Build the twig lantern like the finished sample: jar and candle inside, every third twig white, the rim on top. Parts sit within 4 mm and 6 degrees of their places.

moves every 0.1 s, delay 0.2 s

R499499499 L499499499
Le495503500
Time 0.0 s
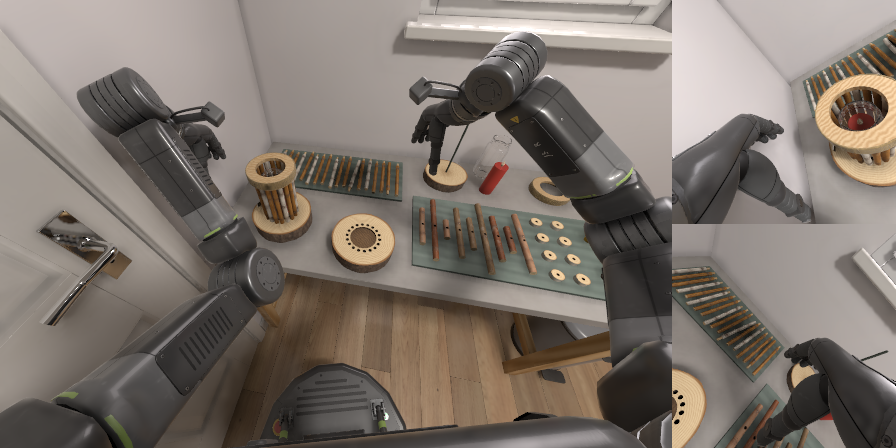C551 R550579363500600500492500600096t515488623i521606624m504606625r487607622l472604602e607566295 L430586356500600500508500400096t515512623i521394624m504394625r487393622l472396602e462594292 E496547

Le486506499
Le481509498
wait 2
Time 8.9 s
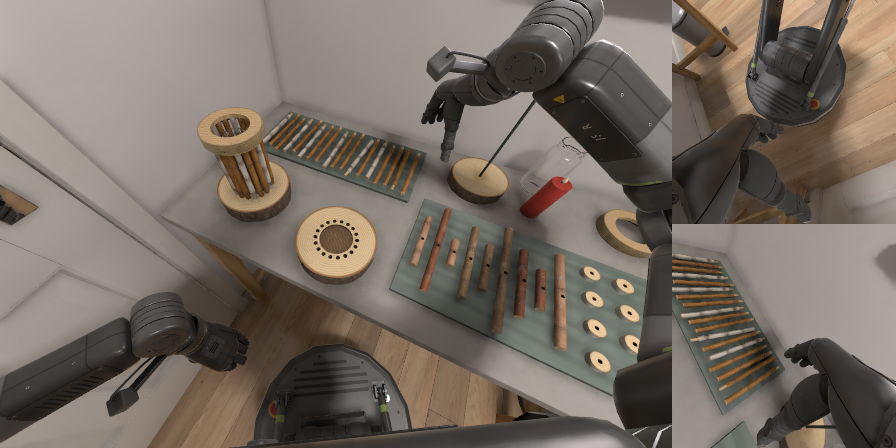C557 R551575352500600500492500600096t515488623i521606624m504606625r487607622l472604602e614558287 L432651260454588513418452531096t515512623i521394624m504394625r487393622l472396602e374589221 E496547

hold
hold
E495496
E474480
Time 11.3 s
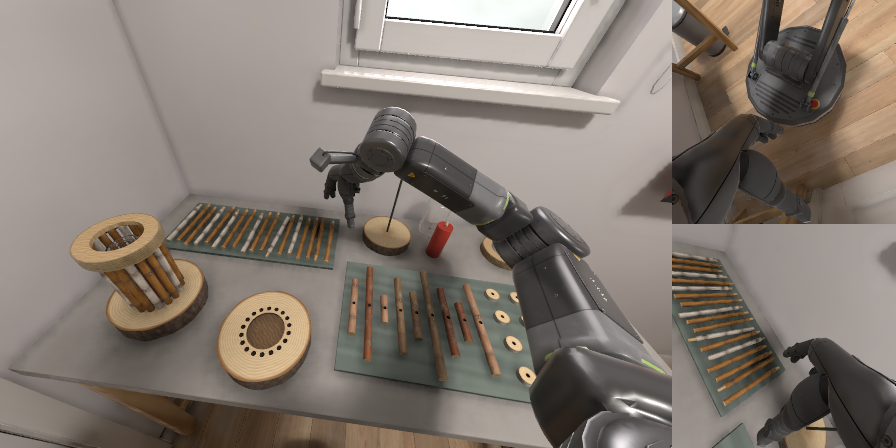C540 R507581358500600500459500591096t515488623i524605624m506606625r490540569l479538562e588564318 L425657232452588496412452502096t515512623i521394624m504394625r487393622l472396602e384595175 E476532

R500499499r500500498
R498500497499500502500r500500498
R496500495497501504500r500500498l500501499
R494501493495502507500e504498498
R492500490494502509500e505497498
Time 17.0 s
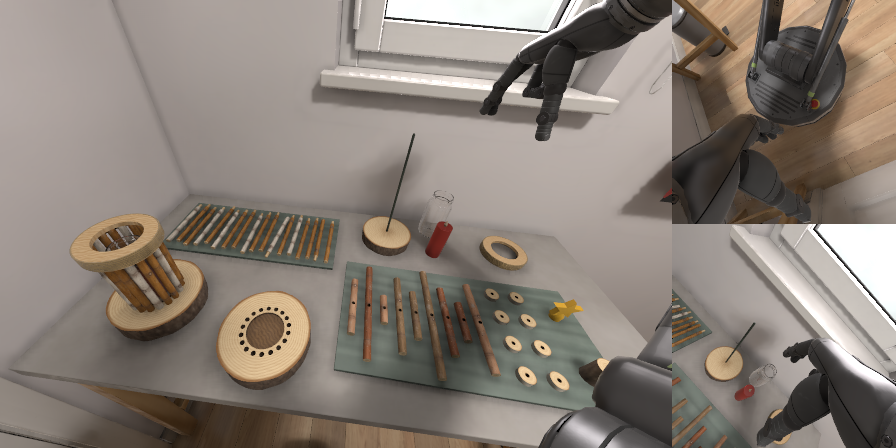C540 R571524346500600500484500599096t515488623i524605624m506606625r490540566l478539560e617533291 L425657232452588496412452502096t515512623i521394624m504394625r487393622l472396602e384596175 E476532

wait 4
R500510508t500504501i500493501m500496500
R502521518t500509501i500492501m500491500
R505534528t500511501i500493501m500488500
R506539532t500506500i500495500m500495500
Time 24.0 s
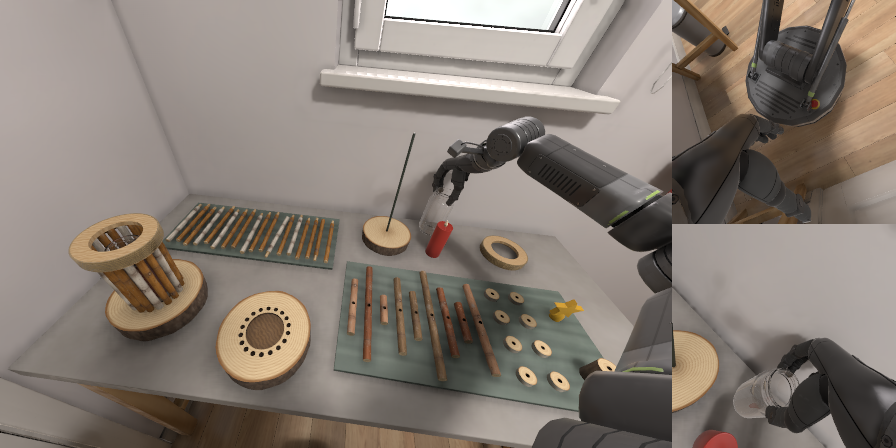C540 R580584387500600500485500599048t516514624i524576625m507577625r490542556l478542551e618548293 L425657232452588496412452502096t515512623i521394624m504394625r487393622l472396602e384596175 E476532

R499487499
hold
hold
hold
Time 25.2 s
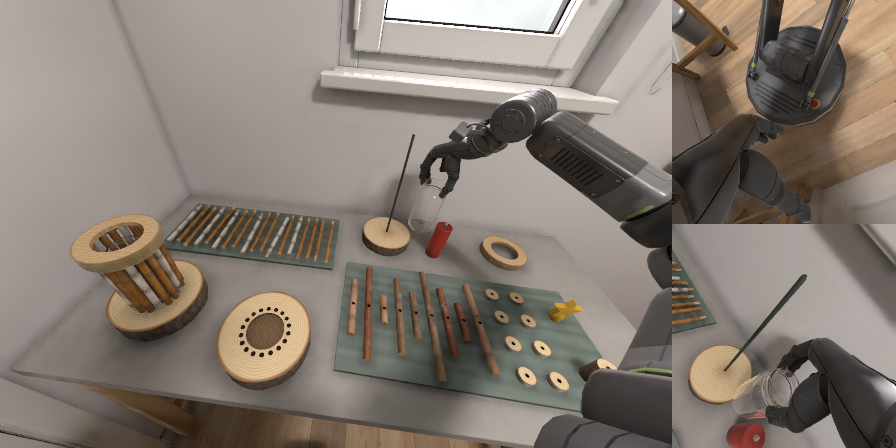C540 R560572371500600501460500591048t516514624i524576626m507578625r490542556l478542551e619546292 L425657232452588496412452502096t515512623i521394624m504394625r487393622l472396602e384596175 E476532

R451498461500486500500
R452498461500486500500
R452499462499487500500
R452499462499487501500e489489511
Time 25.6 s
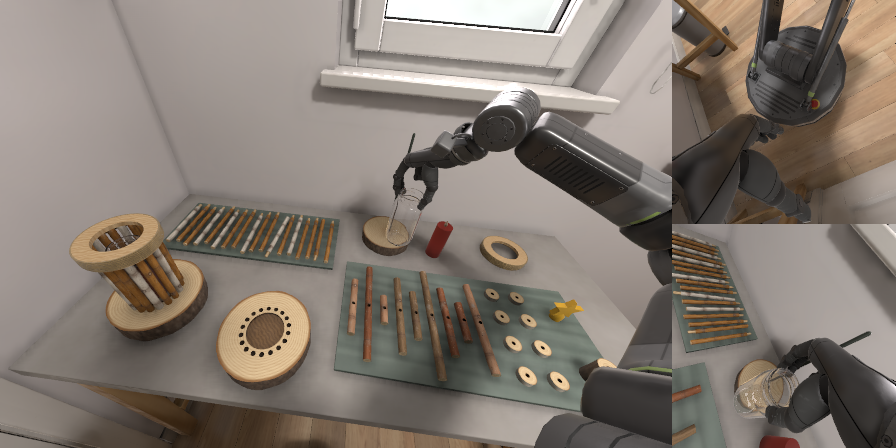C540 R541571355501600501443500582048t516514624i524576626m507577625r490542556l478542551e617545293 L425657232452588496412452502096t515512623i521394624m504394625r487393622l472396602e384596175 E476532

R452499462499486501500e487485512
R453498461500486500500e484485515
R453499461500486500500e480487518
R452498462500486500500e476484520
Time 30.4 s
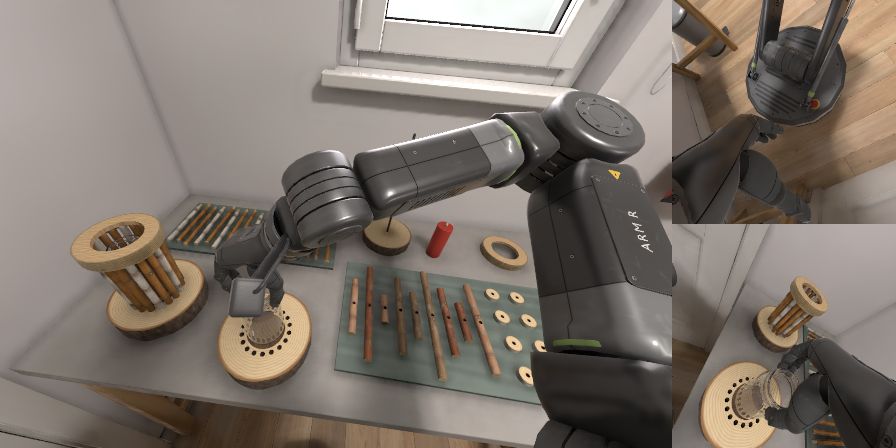C540 R474580300500600501407500536052t515512624i524578626m507579625r490542556l478542551e571524319 L425657232452588496412452502096t515512623i521394624m504394625r487393622l472396602e384596175 E476532

Rt500493500m499508500r500499506
Rt500496500r500499505l501497504
Rr500500504l501499505
hold
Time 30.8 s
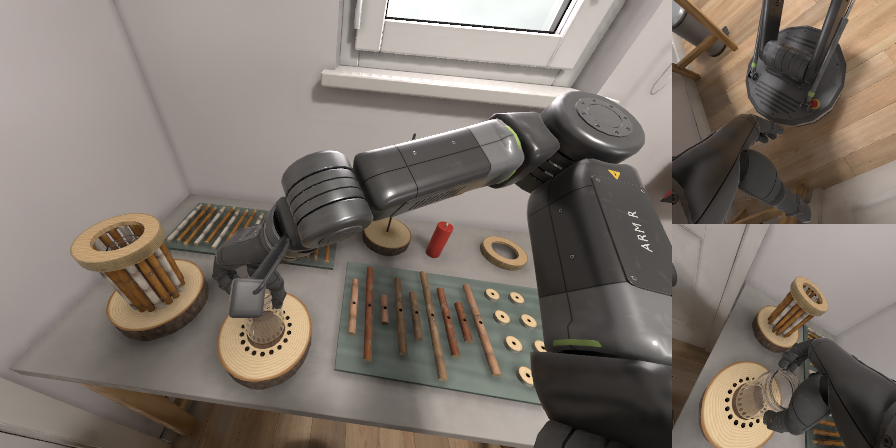C540 R474580300500600501407500536065t515506624i524586626m507586625r490540558l478541553e571524319 L425657232452588496412452502096t515512623i521394624m504394625r487393622l472396602e384596175 E476532

Rr500500502
R501497499r500500502l500500502
R501492499r500500502
R501487500r500500502
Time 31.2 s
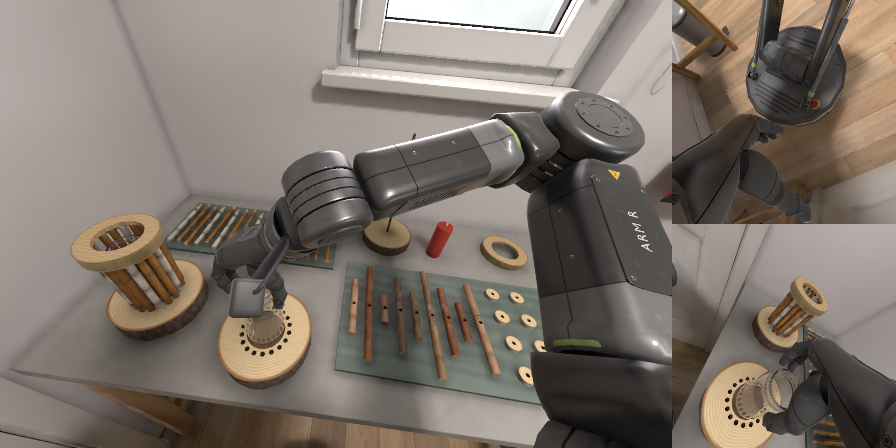C540 R474580300500600501407500536068t515505624i524588626m506588625r490540563l479540558e571524319 L425657232452588496412452502096t515512623i521394624m504394625r487393622l472396602e384596175 E476532

R501483500r500500502
R501480500
R501478500
R500480500
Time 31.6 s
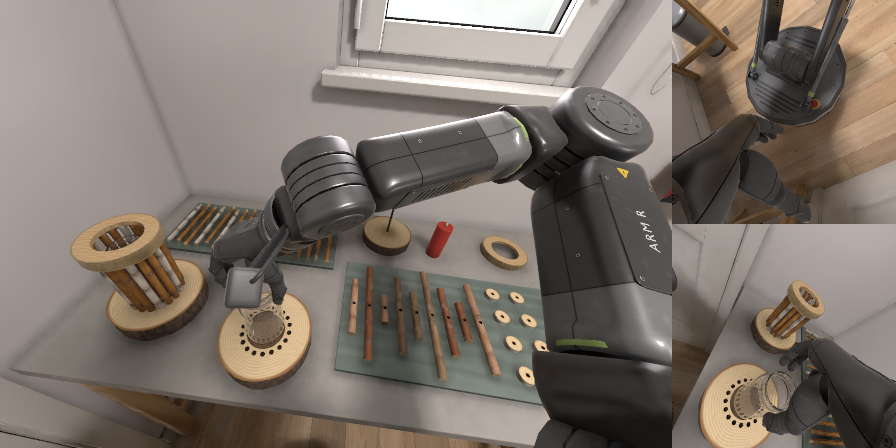C540 R474575300500600501407500536068t515505624i524588626m506588625r490540565l479539559e572522317 L425657232452588496412452502096t515512623i521394624m504394625r487393622l472396602e384596175 E476532

R501485499
R501490499
hold
hold
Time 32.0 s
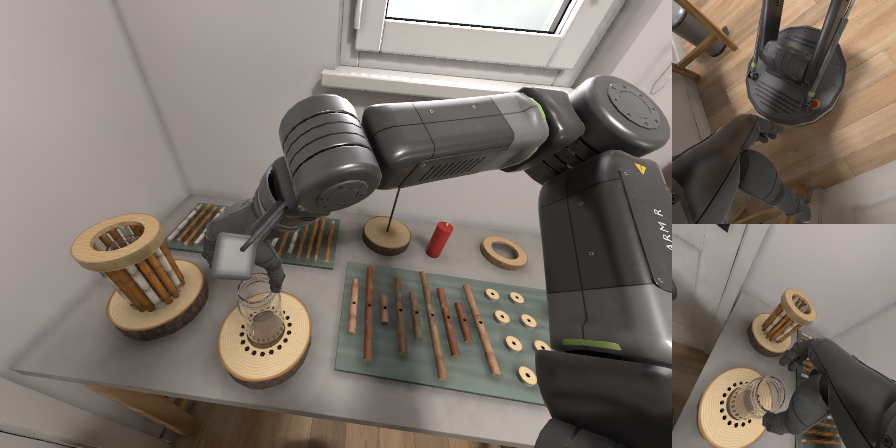C540 R474568300500600501407500536068t515505624i524588626m506588625r490540566l479539559e572519316 L425657232452588496412452502096t515512623i521394624m504394625r487393622l472396602e384596175 E476532

hold
Ri500501500
Rt500498500i499504500m500493498
Rt500492501i496509501m499474488
Rt500487500i494511500m499462470
Rt500486499i494511499m500465457
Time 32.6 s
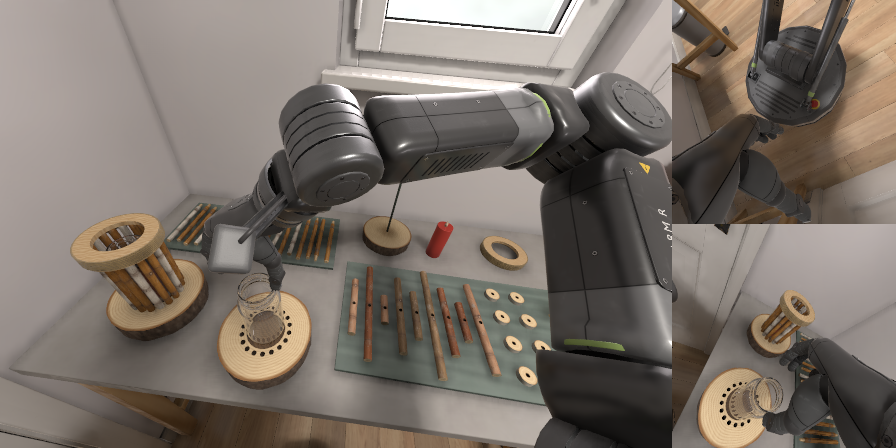C540 R474568300500600501407500536068t515504624i523590626m506585624r490540566l479539559e572519316 L425657232452588496412452502096t515512623i521394624m504394625r487393622l472396602e384596175 E476532

Rt500490498i495509497m501480465
Ri498506498m501493482
Ri498503499m501498493
Rm500500495
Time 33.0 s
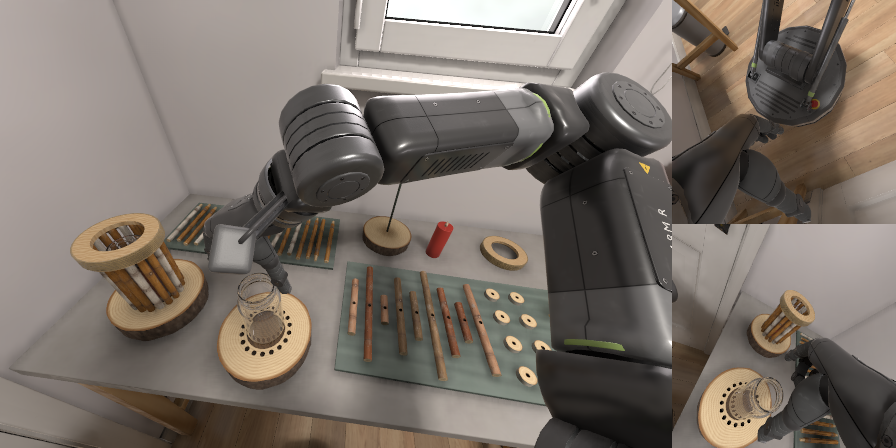C540 R474568300500600501407500536070t515489623i516604624m506544581r490540566l479539559e572519316 L425657232452588496412452502096t515512623i521394624m504394625r487393622l472396602e384596175 E476532

hold
R502499501t500507502i500498501
R513501507t500512502i500492502
R526502516500500501500t500516501i500489502e532512495
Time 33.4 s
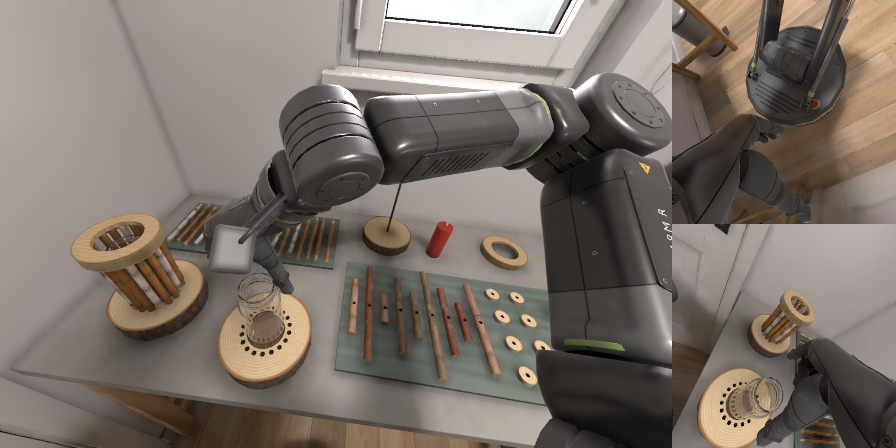C540 R474568300500600501407500536072t515488623i515606624m506544575r490540566l479539559e572519316 L425657232452588496412452502096t515512623i521394624m504394625r487393622l472396602e384596175 E476532

R539503523i500488501e546518490
R546504527500500502500t500509499i500488500e554524485
R548505528t500510500i500490500
R549504529501500501500t500514500i500489500
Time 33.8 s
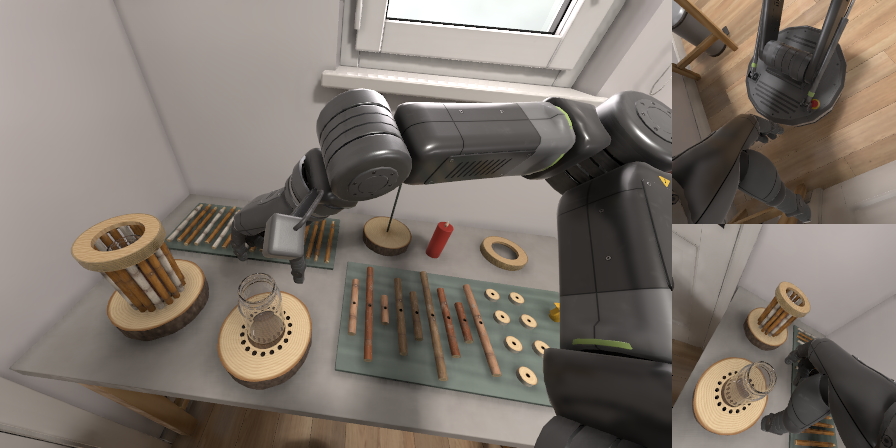C540 R485569306499600501407499536050t515504625i515593626m506544575r490540566l479539559e588526313 L425657232452588496412452502096t515512623i521394624m504394625r487393622l472396602e384596175 E476532

R549505529501500501500t500514500i500489500
R548505529t500510500i500489500
R548504529t500508500i500488500
R548504529500500501500t500508500i500488500
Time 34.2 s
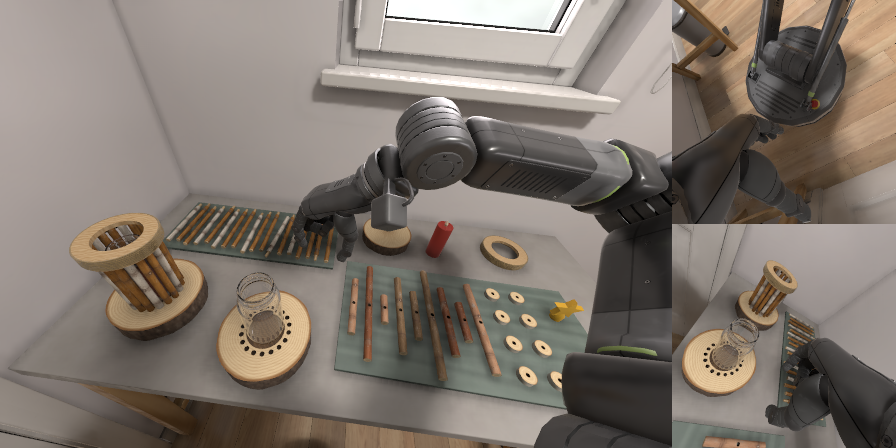C540 R504571318496600502407496536028t515518624i515579626m506544575r490540566l479539559e607538303 L425657232452588496412452502096t515512623i521394624m504394625r487393622l472396602e384595175 E476532

R548505529501500501500t500509500i500487500
R547505529501500501500t500505500i500494500
R547504529t500504500i500495500
R547504529500500501500t500500499i500497499
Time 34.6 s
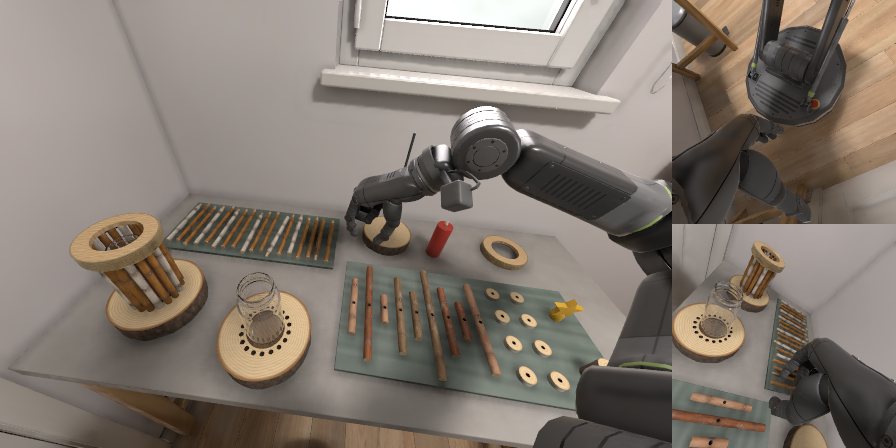C540 R523573330495600502407494536012t515528625i515565626m506544575r490540566l479539559e619547292 L425657232452588496412452502096t515512623i521394624m504394625r487393622l472396602e384595175 E476532

R547505529t500505499i501492498m500500499r500500499
R548505530501500501500t499500500i500499500m500499500r499500500
R547505529t500505499i500496499m500500499
R547504529501500501500t501508498i501493498m500500497r500500497l500500498
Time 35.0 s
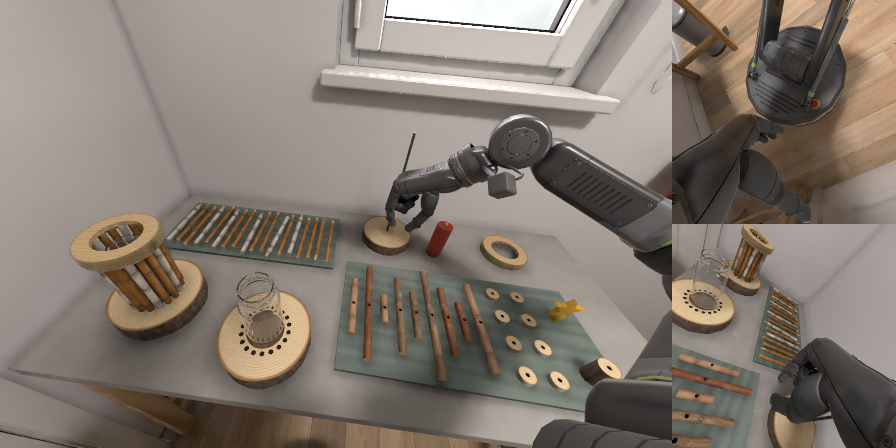C540 R540575340493600502407493536007t515530624i516561625m506544574r490540566l479539559e623551286 L425657232452588496412452502096t515512623i521394624m504394625r487393622l472396602e384595175 E476532

R547504529t500501500i499502500m501500500r500500501l500500501
R547505529i499505501m500500501l500500501
R545506528501500500500r500500502
R543507527501500501500
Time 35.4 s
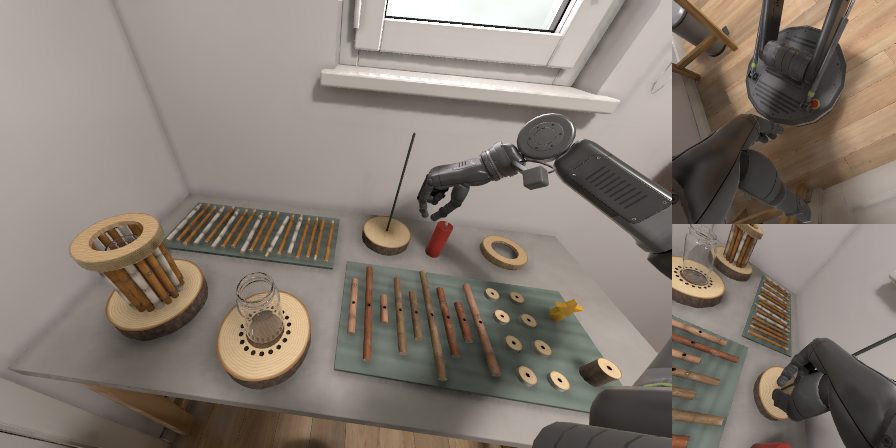C540 R559577352491600503407491536000t516536623i517555624m506544572r490540564l479539558e625553282 L425657232452588496412452502096t515512623i521394624m504394625r487393622l472396602e384595175 E476532

R531512519
R517517510
R506513504
hold
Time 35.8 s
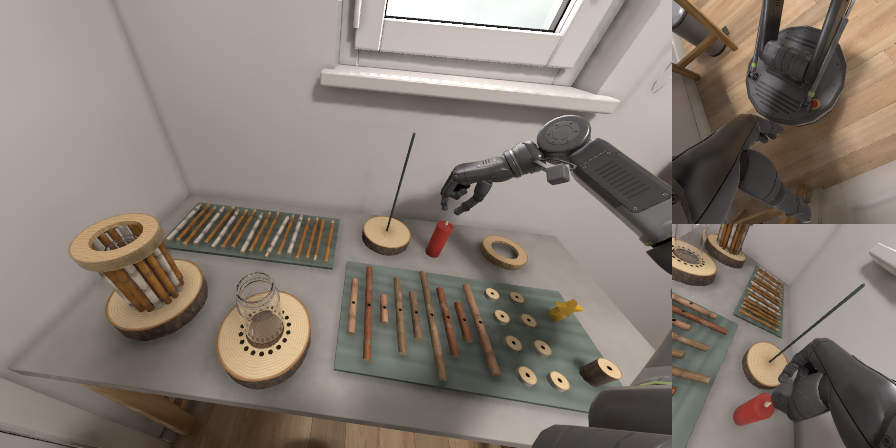C540 R576582363490599504407489536005t515532624i515561625m506544574r490540566l478539560e624553283 L425657232452588496412452502096t515512623i521394624m504394625r487393622l472396602e383595175 E476532

hold
R499499499
hold
hold
hold
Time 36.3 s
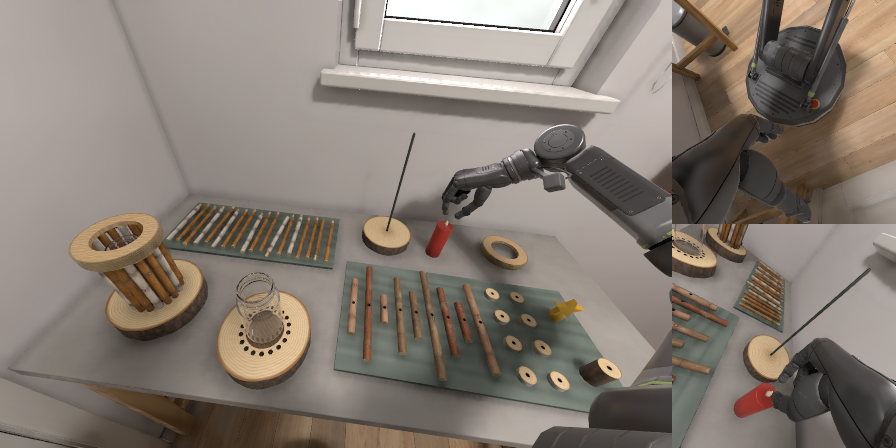C540 R577584364490599504407490536005t515532624i515561625m506544574r490540566l478539560e624553283 L425657232452588496412452502096t515512623i521394624m504394625r487393622l472396602e384596175 E476532

R497499499
hold
hold
hold
R499500500
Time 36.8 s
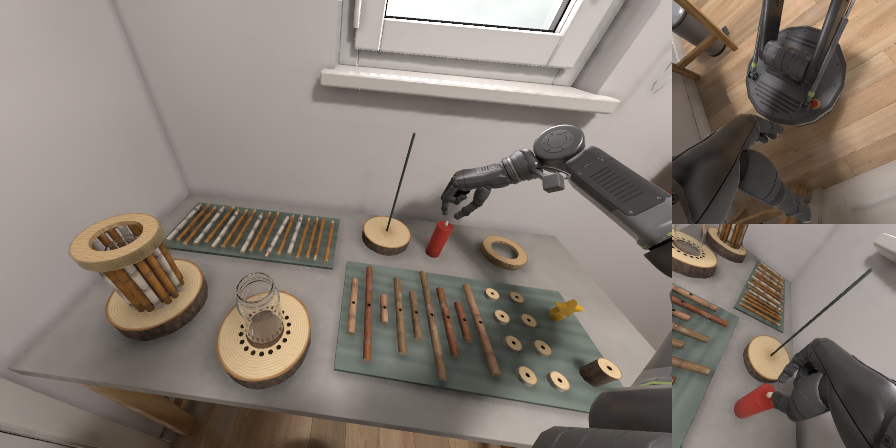C540 R577584363490599504407490536005t515532624i515561625m506544574r490540566l478539560e624553283 L425657232452588496412452502096t515512623i521394624m504394625r487393622l472396602e384596175 E476532

R499502501
R500504502
R500505502
R500505501
R499504500
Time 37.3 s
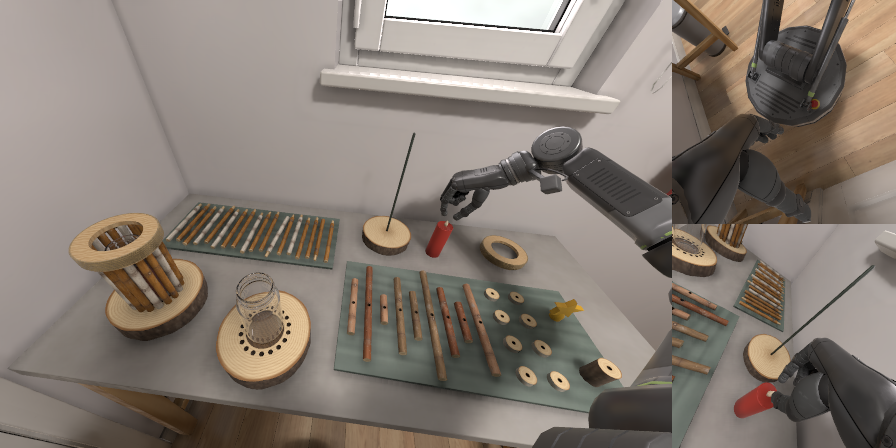C540 R577586364490599504407490536005t515532624i515561625m506544574r490540566l478539560e624553284 L425657232452588496412452502096t515512623i521394624m504394625r487393622l472396602e384596175 E476532

R500504500
R500505500
R500506500
R499506499
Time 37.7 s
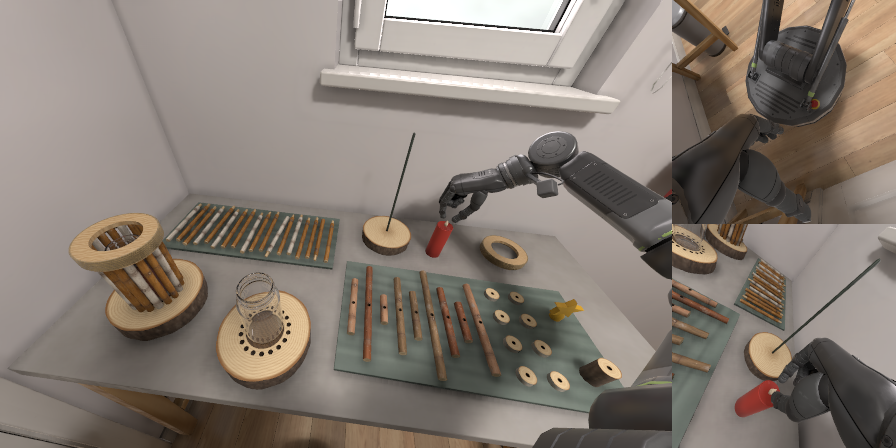C540 R577588364490599504407490536005t515532624i515561625m506544574r490540566l478539560e624553284 L425657232452588496412452502096t515512623i521394624m504394625r487393622l472396602e384596175 E476532

R499505499
R499504499
R499503500
R499503500
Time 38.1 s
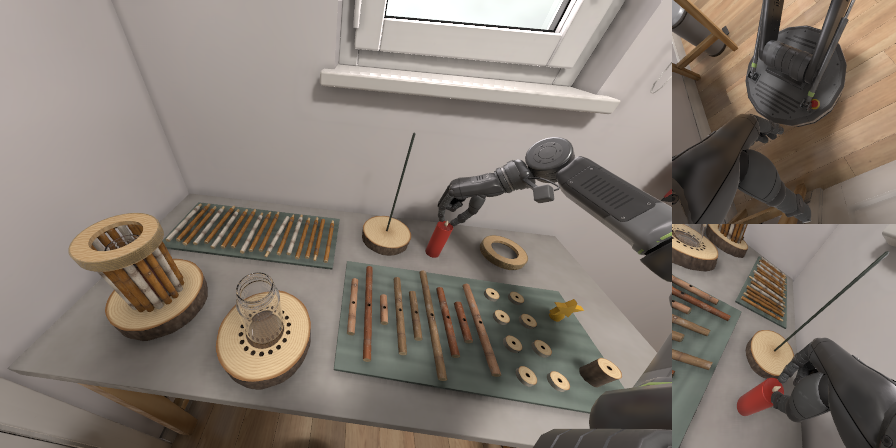C540 R577591364490599504407490536005t515532624i515561625m506544574r490540566l478539560e624553283 L425657232452588496412452502096t515512623i521394624m504394625r487393622l472396602e384596175 E476532

R499503500
R499503500
R499499500
Rt500499501
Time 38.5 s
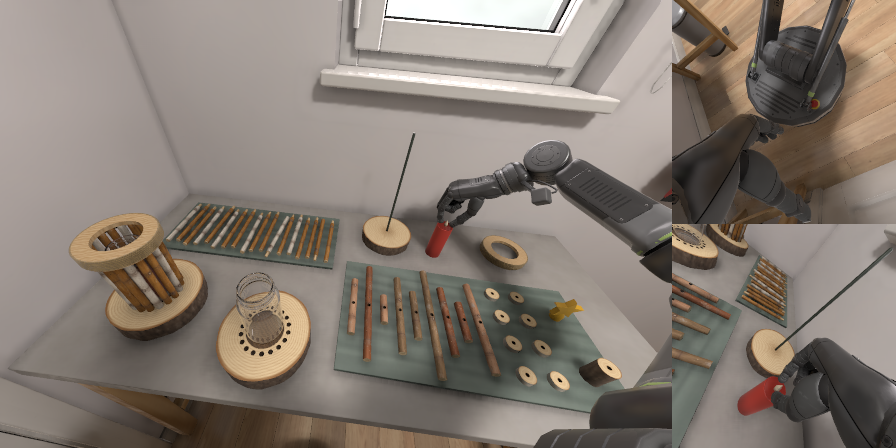C540 R577592365490599504407489536005t515533624i515561625m506544574r490540566l478539560e624554283 L425657232452588496412452502096t515512623i521394624m504394625r487393622l472396602e384596175 E476532

R499499500
hold
hold
hold
Rt500499500
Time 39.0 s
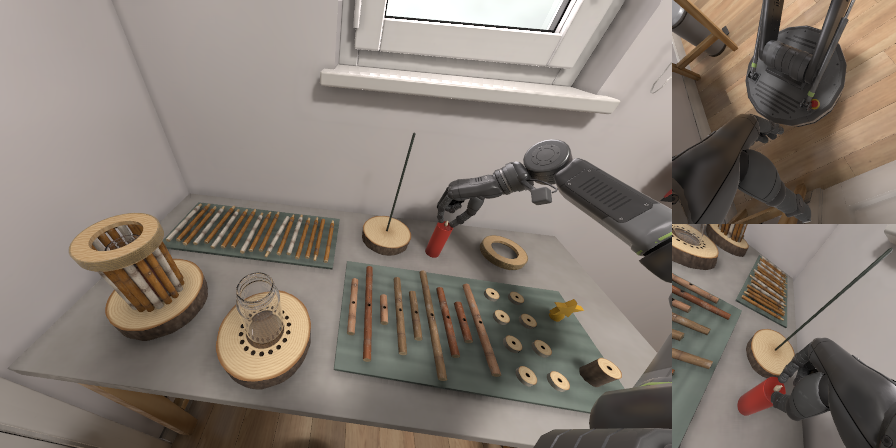C540 R577591364490599504407490536005t515532624i515561625m506544574r490540566l478539560e624553283 L425657232452588496412452502096t515512623i521394624m504394625r487393622l472396602e384596175 E476532

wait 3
Rt500504500i500497500
Rt500505500i500496500
Rt500505500
Rt500505500i500496500
Rt500505500i500496500
Rt500505500i501495500
Rt500503499i500497499
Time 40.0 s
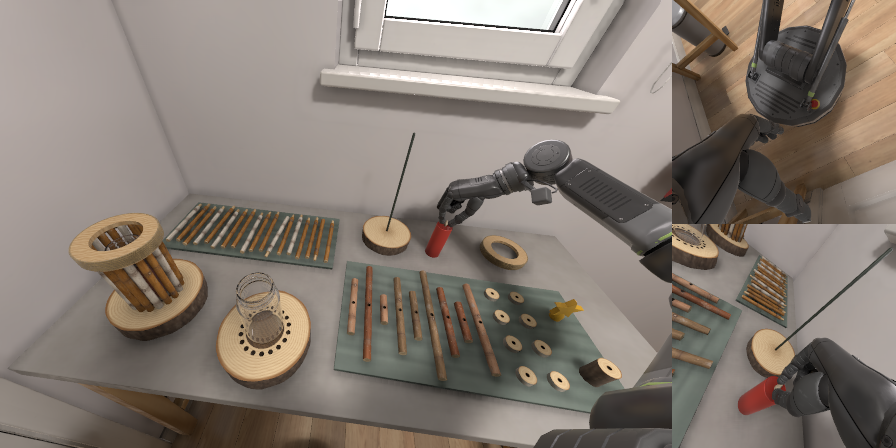C540 R577591364490599504407490536000t515538625i516557626m506544574r490540566l478539560e624553283 L425657232452588496412452502096t515512623i521394624m504394625r487393622l472396602e384596175 E476532

Rt501506497i501494497m500500497r500500497l501500497
hold
Rt501509498i501492498m500500497r500500497
Rm500500497r500500497l500500497
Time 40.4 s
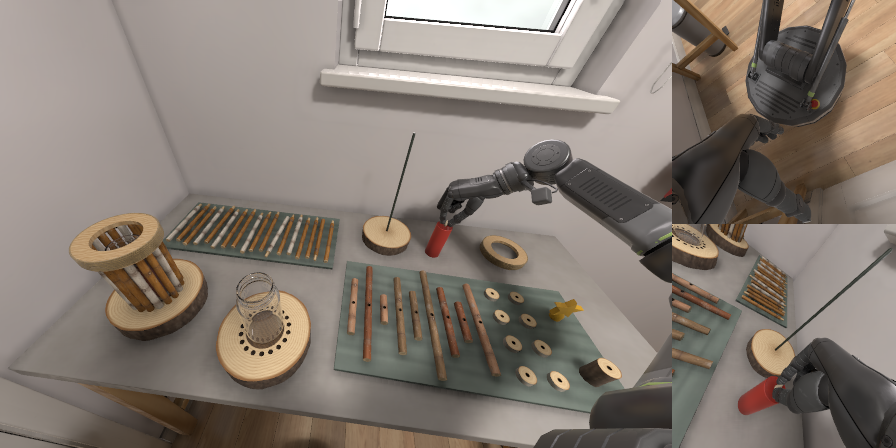C540 R577592364490599504407490536000t515539624i516556625m506544573r490540565l479539559e624553283 L425657232452588496412452502096t515512623i521394624m504394625r487393622l472396602e384595175 E476532

hold
Rm500500497r500500497
R499499500t501508497m500500497l500501498
hold
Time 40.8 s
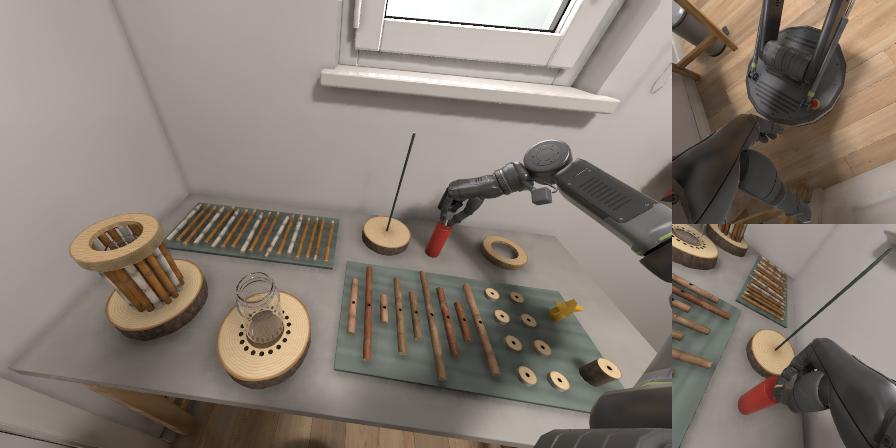C540 R577591364490599504407490536000t515539625i516556626m506544569r490540561l479539555e624554283 L425657232452588496412452502096t515512623i521394624m504394625r487393622l472396602e384596175 E476532

R499498500m500500497r500501498
R499496500
R499495500
R499494500
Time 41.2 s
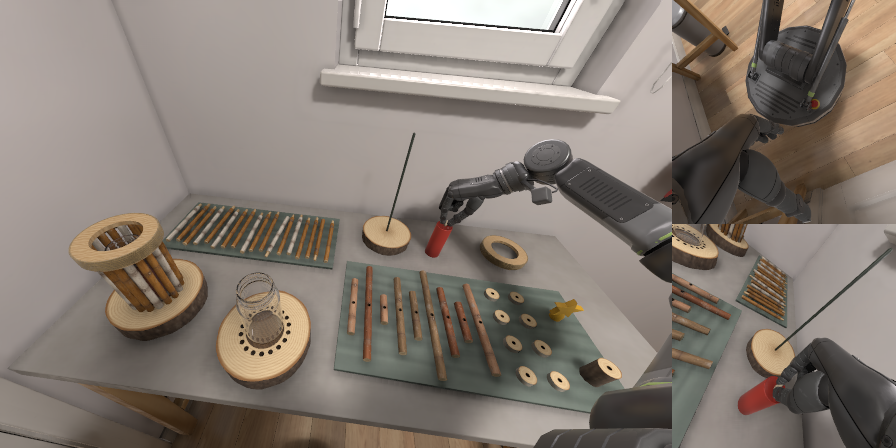C540 R577591364490599504407490536000t515539625i516555626m506544566r490541559l478540554e624553283 L425657232452588496412452502096t515512623i521394624m504394625r487393622l472396602e384596175 E476532

R499495499
hold
hold
hold
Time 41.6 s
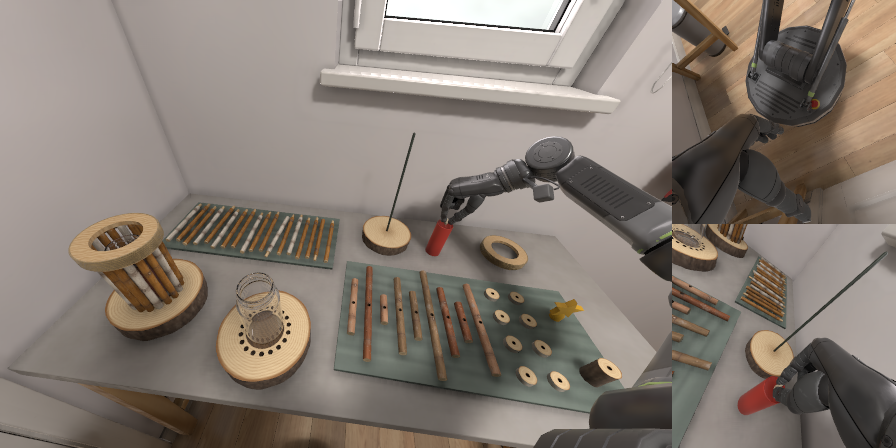C540 R577590364490599504407490536000t515539625i516555626m506544565r490541559l478540553e624553283 L425657232452588496412452502096t515512623i521394624m504394625r487393622l472396602e384595175 E476532

R498492499
R497486498500499500500
R494478497
R493474496500499500500
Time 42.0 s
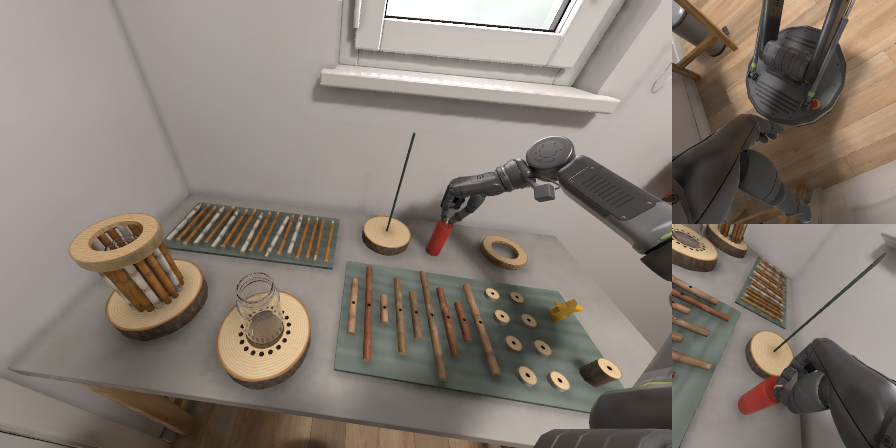C540 R577589364490599504407490536000t515539625i516555626m506544565r490541559l478540553e624553283 L425657232452588496412452502096t515512623i521394624m504394625r487393622l472396602e384595175 E476532

R491467495500498499500
R491463495
R490458495500498500500
R490457494
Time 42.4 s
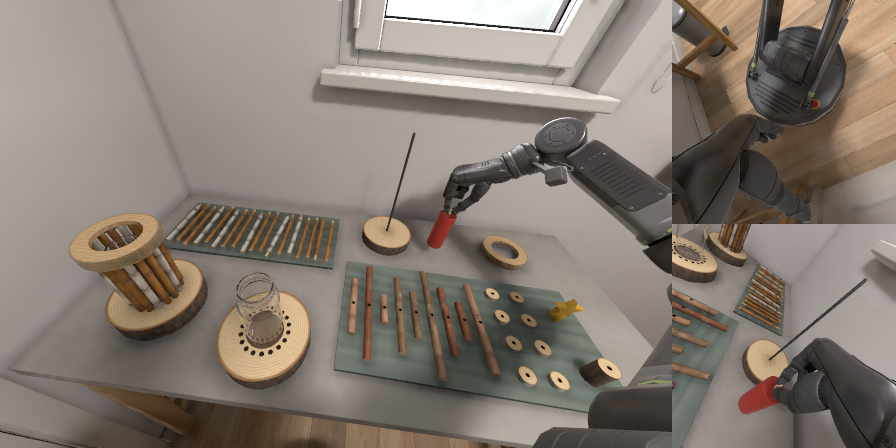C540 R574577363491599504406490534000t515539625i516556626m506544565r490541559l478540553e623552286 L425657232452588496412452502096t515512623i521394624m504394625r487393622l472396602e384595175 E476532

R489456493499499500500
R489457493499499499500
R486458492500498499500
R483461490
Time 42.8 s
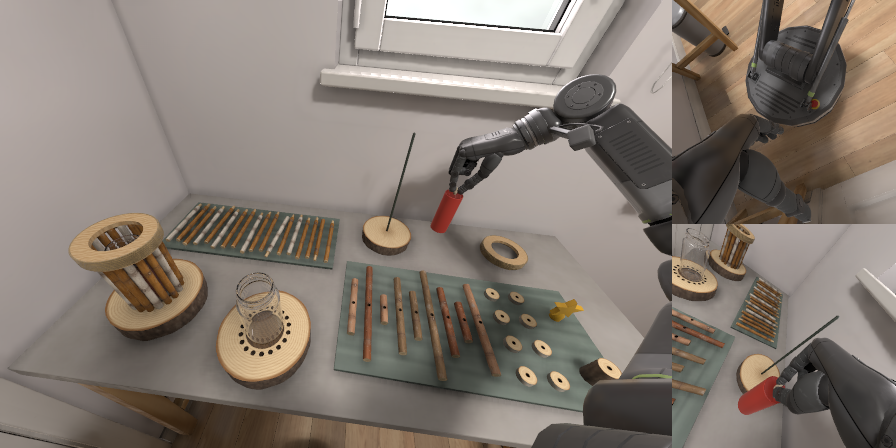C540 R571561360491600503406490532000t515539625i516556626m506544565r490541559l478540553e620549290 L425657232452588496412452502096t515512623i521394624m504394625r487393622l472396602e384596175 E476532

R477466486500498500500e492488508
R471473483e493489507
R466483479e496491503
R464491478500499500500
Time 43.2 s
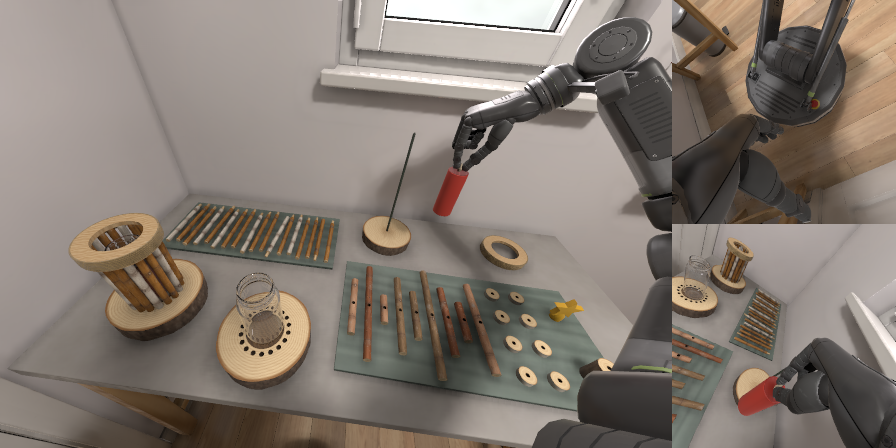C540 R563547356491600503405490530000t515539625i516556626m506544565r490541559l478540553e617545294 L425657232452588496412452502096t515512623i521394624m504394625r487393622l472396602e384596175 E476532

R463496477500498500500
R463498477
R462499477499498500500
R462499477
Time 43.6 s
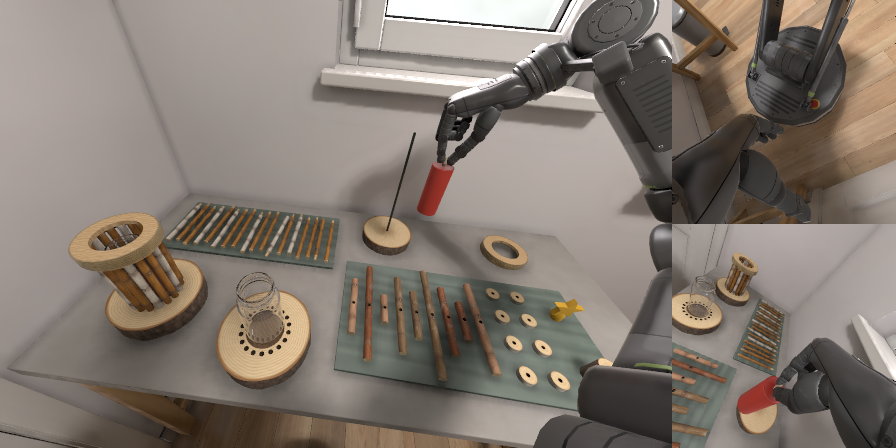C540 R551543348491600503405491528000t515539625i516556626m506544565r490541559l478540553e616543294 L425657232452588496412452502096t515512623i521394624m504394625r487393622l472396602e384595175 E476532

R462499477500498500500
R462499477
R463499477500499500500
R463499476499499500500e489489509
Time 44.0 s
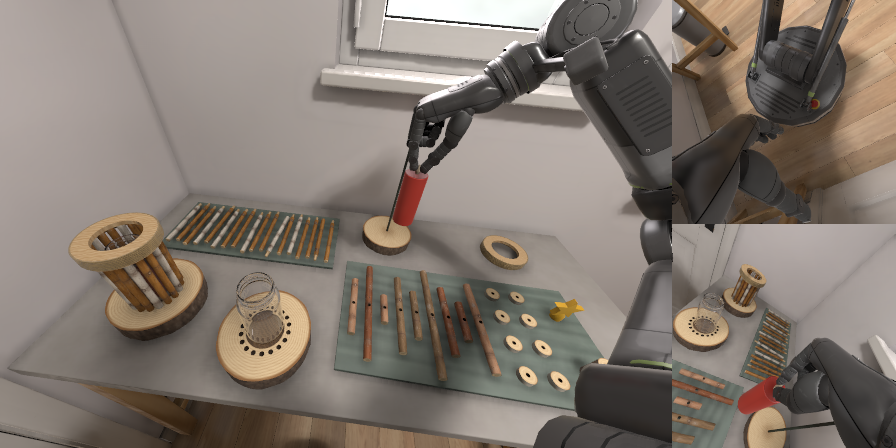C540 R534543338492600502404492526000t515539625i516556626m506544565r490541559l478540553e613541298 L425657232452588496412452502096t515512623i521394624m504394625r487393622l472396602e384595175 E476532

R463499477500498500500
R462499477500498500500
R463499477
R463499477500499500500
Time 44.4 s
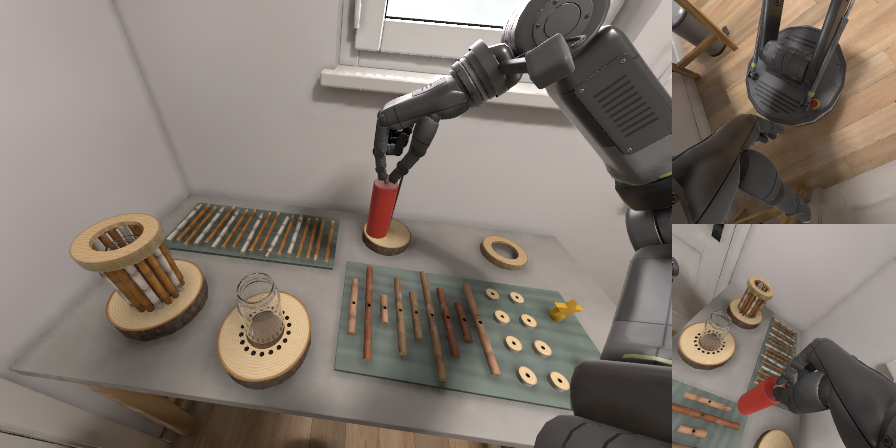C540 R521543330492600502403492524000t515539625i516556626m506544565r490541559l478540553e609538301 L425657232452588496412452502096t515512623i521394624m504394625r487393622l472396602e384596175 E476532

R463499477500498500500
R463499477e478484512
R463499477e477483511
R464499477500499500500e474483511
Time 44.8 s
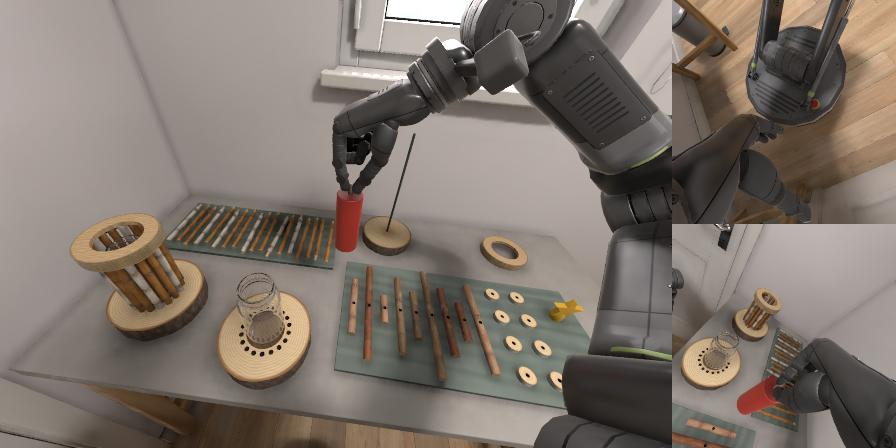C540 R504543320493600502403493522000t515539625i516556626m506544565r490541559l478540553e599532308 L425657232452588496412452502096t515512623i521394624m504394625r487393622l472396602e384596175 E476532

R463499477500498500500e471483511
R464499478
R466500478
R469500480500499501500
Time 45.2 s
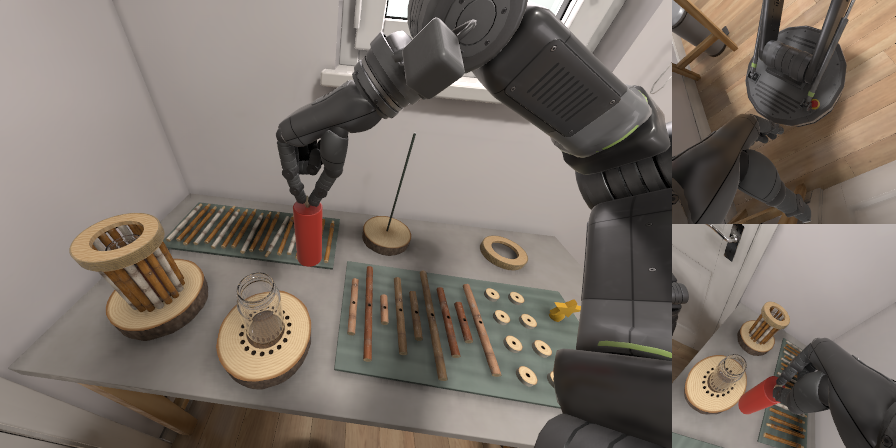C540 R490543311493600502402493520000t515539625i516556626m506544565r490541559l478540553e588524312 L425657232452588496412452502096t515512623i521394624m504394625r487393622l472396602e384596175 E476532

R473501483
R478501486t501507498i501491497r500501499l500501499
R484500489
R490499492
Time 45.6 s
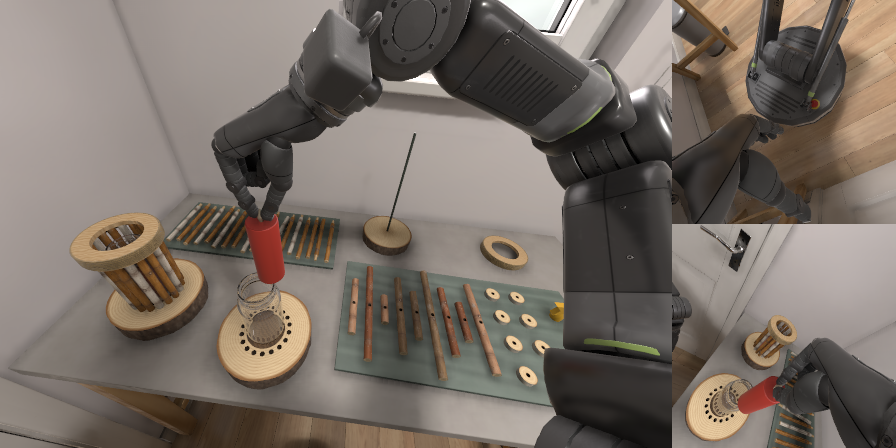C540 R478544303493600502402493519000t515539625i516556626m506544565r490541559l478540553e577520315 L425657232452588496412452502096t515512623i521394624m504394625r487393622l472396602e384596175 E476532

R495499496
hold
hold
hold
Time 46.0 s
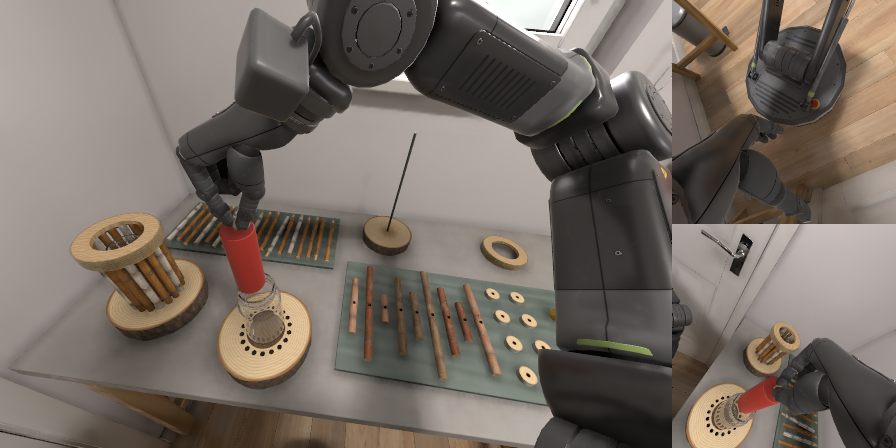C540 R473544300492600502402492519000t515539625i516555626m506544565r490542558l478541553e574519315 L425657232452588496412452502096t515512623i521394624m504394625r487393622l472396602e384596175 E476532

hold
hold
R503500500
hold
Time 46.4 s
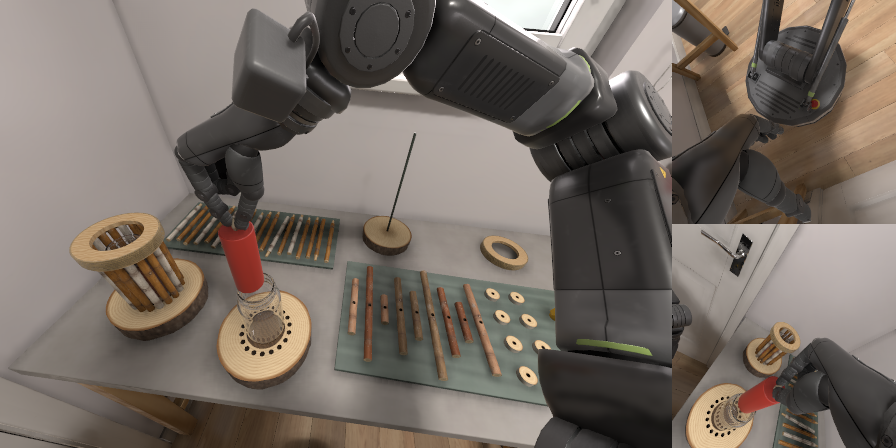C540 R473544300492600501402492519000t515539625i516555626m506544565r490542558l478541553e574519315 L425657232452588496412452502096t515512623i521394624m504394625r487393622l472396602e384595175 E476532

hold
hold
R501502499500500499500
R501506498e501498499
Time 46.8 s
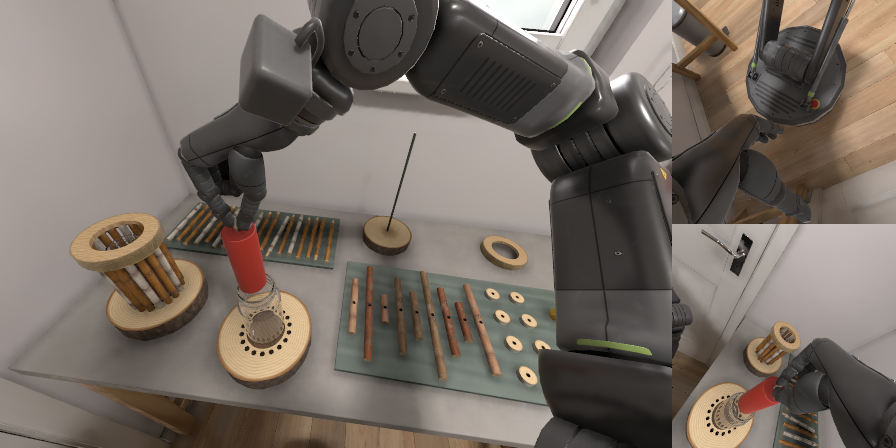C540 R474544300492600501402492519000t515539625i516555626m506544565r490542558l478541553e575519315 L425657232452588496412452502096t515512623i521394624m504394625r487393622l472396602e384595175 E476532

R501511498
R502514499
R502521499
R502527500
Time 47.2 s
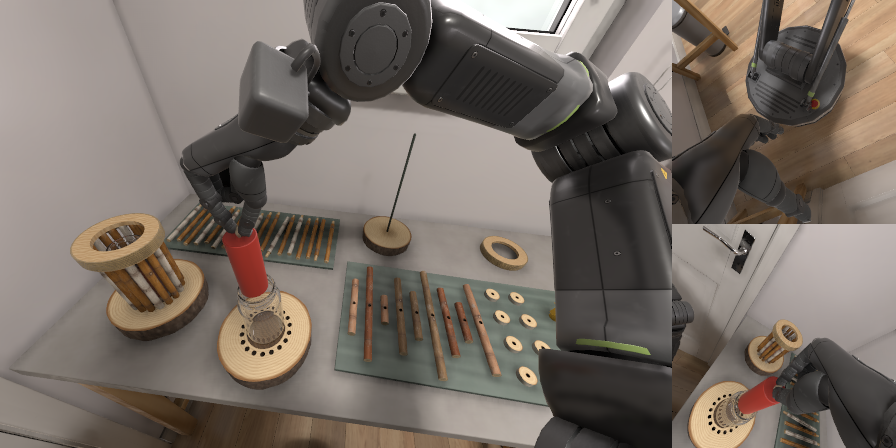C540 R474547300493600502402493519000t515539625i516555626m506544565r490542558l478541553e575519315 L425657232452588496412452502096t515512623i521394624m504394625r487393622l472396602e384596175 E476532

R501532500
R501533500
R501534499e501513504
R501534499e503510503
